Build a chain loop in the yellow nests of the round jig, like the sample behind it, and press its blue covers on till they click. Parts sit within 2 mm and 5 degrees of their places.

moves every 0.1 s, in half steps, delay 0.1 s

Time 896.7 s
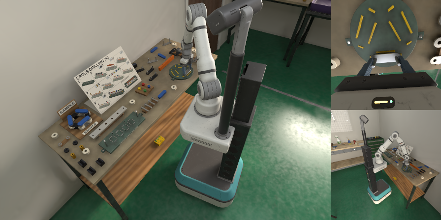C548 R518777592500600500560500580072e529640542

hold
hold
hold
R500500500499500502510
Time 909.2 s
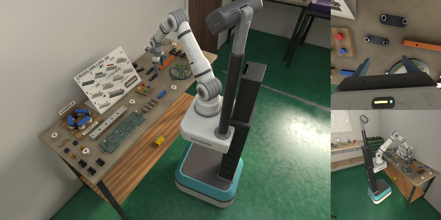C548 R463765590500600499544501590092e503643535

R449510491500534500500
R451520491500528500500
R461524494502518501500
R475524497
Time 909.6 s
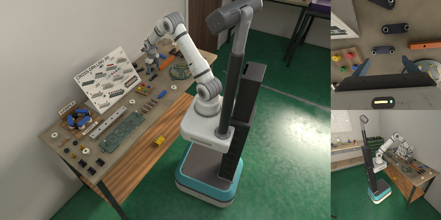C548 R453770589500600500562500579092e497647535

R487518498
R496512500499500502500
R500506500
hold
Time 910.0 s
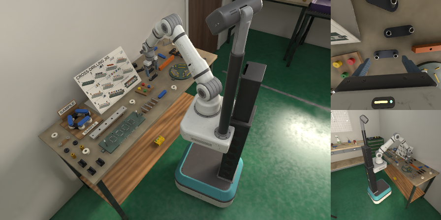C548 R452772588499600500562501578092e496649536

hold
hold
R500516500
R503530499
R503538499
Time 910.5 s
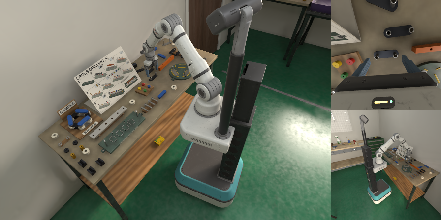C548 R452775588499600500562501579092e495651537

R501534498
R500528500
R500520500
R500512500
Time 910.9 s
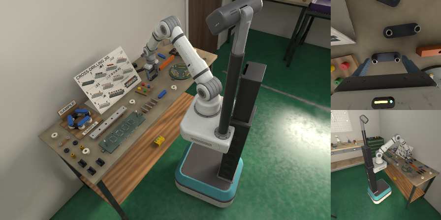C548 R452781588499600500562501579092e493654539

hold
hold
R500498500500500500475
hold
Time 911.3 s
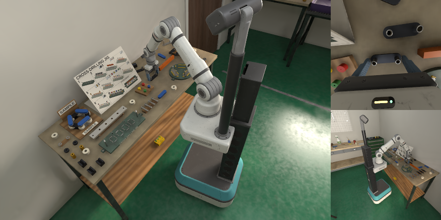C548 R452781588499600500562501579092e493654540

hold
hold
hold
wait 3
R502468501
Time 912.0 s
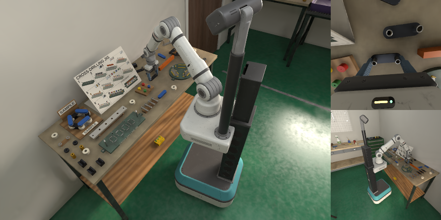C548 R452781588499600500562501579077e493654540

R502434501
R509406500500504500500
R521402499500512500500
R541426498500524500500
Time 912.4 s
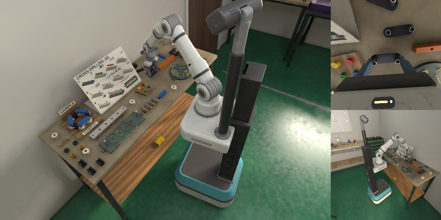C548 R453768588499600500564501577077e499645534

R560458496500532500500
R571486497498538499500
R570498499498538499500
R570504499500538500500
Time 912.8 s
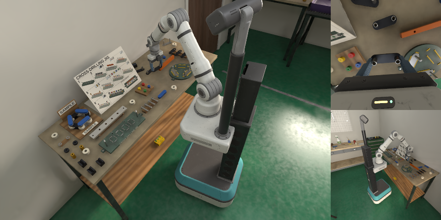C548 R467760588499600500582501558077e507639531

R570502499500538500500
R572502498500538500500
R571502497500538500500
R571502497501538498500
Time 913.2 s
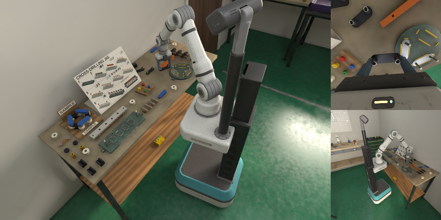C548 R482761588498600500594501533077e514635531

R570502499499540497500
R570502499498540499500
R570502499500538500500
R566502497500534500500
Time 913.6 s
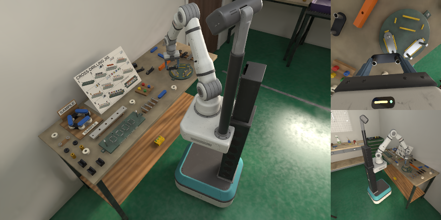C548 R494761587499600500600501509077e521633530

R557502497500530500500
R540502500500524500500
R525502499500514500500
R512504499500506500500
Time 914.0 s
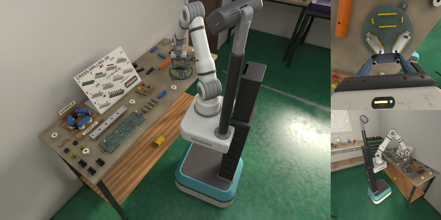C548 R505762587499600500599501489077e525632530

R504506500
hold
R500502500
hold
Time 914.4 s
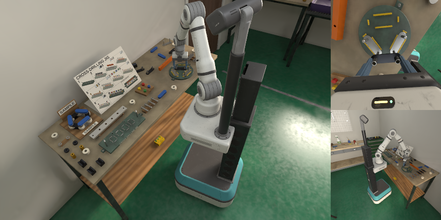C548 R506763587499600500599501488077e525632531

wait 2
R500508500
R499518497501500498500
R499522497
R498516499
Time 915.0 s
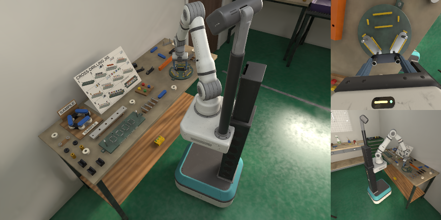C548 R506766587499600500599501488077e525634533

R500512500
R500510500
hold
hold
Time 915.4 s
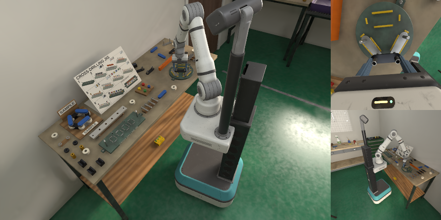C548 R506768587500600500599500488077e524635534

hold
R500512500
R500526500
R500534500
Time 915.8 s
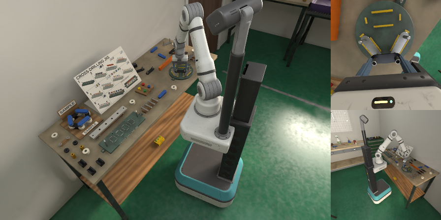C548 R506771587500600500599500488077e523636536

R500534500
R500528500
R500520500500500500510
R500510500
